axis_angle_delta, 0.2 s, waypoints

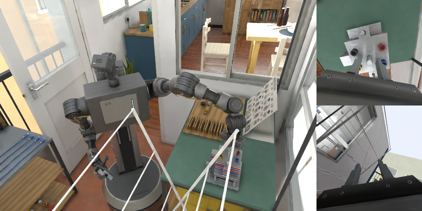R 344 -174 785, 81 19 55, -31 -67 68, 50. L 579 472 951, 0 -1 -100, 92 40 0, 40. Base. Camera 1220 -90 1862, -77 23 -59, 33 94 -6

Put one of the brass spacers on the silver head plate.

right position: 0.0 0.0 0.0
left position: -0.5 0.3 3.2; rotation: 0.09 -0.28 -0.96 0.2
base: 0.0 0.0 0.0
